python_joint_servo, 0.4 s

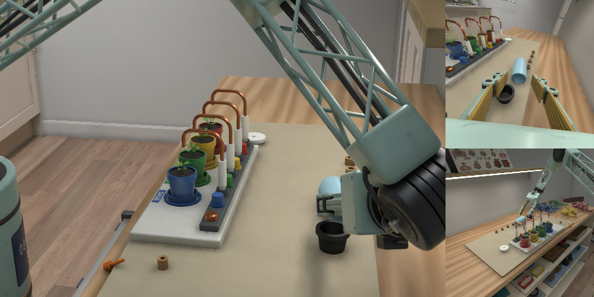R joints 46 55 79 43 94 -146, 713 -366 937, 10 88 -46, 99 -11 0, 71. Torso joints 31. Base. Camera 348 -1257 1412, 16 91 -37, 98 -17 -1
arm.servo_j([0.796, 0.968, 1.376, 0.759, 1.648, -2.557])
arm.gripper.move(0.071)
torso.move(0.031)
base.move(0.000, 0.000, 0.000)

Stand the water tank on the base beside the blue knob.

arm.servo_j([0.756, 0.958, 1.471, 0.786, 1.568, -2.596])
